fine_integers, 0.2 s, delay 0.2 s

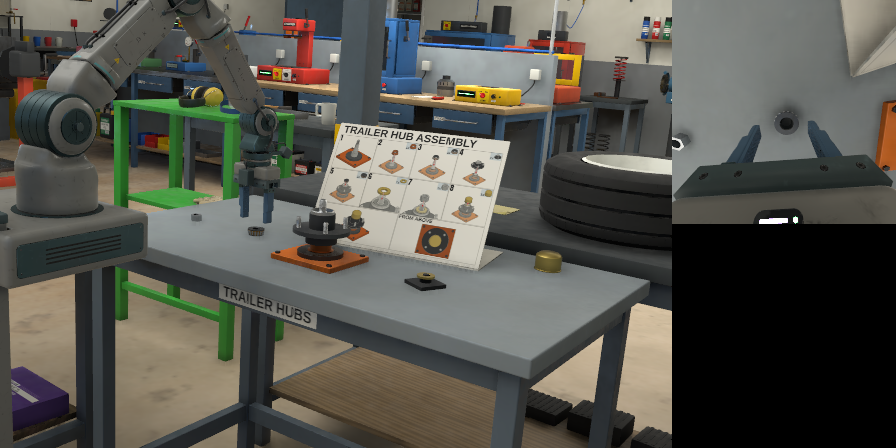R 573 -44 866, 1 0 -100, -9 -100 0, 67. Base. Camera -862 -1286 1290, 80 56 -22, 59 -81 6
57285,-4437,86638,31354,-1346,224,6690,0,0,0

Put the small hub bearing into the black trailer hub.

57261,-4978,84165,31355,-1348,214,5228,-1,-1,0
